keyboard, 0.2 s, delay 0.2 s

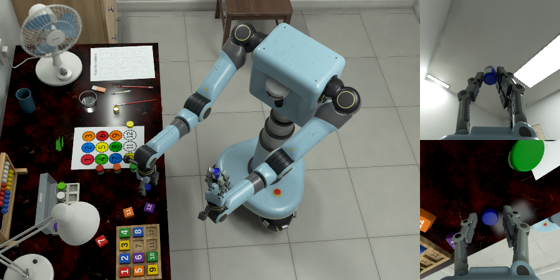R -124 1745 931, 0 100 -1, 48 1 88, 50. L 122 1368 787, -8 -99 10, 87 -12 -47, 25. Camera 1753, 6 83 56, 100 -7 0

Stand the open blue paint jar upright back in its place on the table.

R> d6 r39 s10 k2 e2 l1 L> a1 f1 k1 q8 j1 x25
